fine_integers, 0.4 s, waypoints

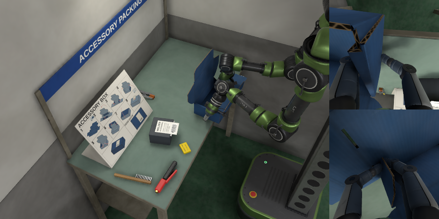R 531 -105 844, 25 22 -94, 37 87 31, 0, tips 0 -10 141, 12 4 146, -12 3 145. L 510 124 847, 29 -10 -95, 7 99 -9, 4, tips 0 -1 141, 12 -22 146, -12 -22 146. Base. Camera 114 1199 2259, 34 -55 -76, -88 -47 -5
53084,-10546,84362,6170,28418,4059,0,0,-1016,14091,1151,432,14554,-1151,274,14536,51028,12377,84709,787,28416,-1381,358,0,-117,14110,1151,-2161,14553,-1151,-2210,14563,0,0,0

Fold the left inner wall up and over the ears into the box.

53097,-10555,84141,6178,28423,4106,0,0,257,13493,1151,-1047,13775,-1151,-1033,13808,50935,11491,84984,778,28419,-1357,685,0,124,14119,1152,-2366,14571,-1151,-2459,14568,-1,9,1
